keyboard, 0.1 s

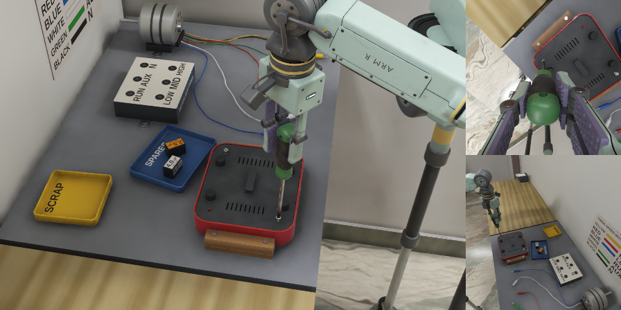R 82 662 734, 0 100 0, -61 0 79, 31. Base. Camera 886, 0 68 73, 100 0 0

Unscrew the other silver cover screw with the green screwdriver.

> q11 x31
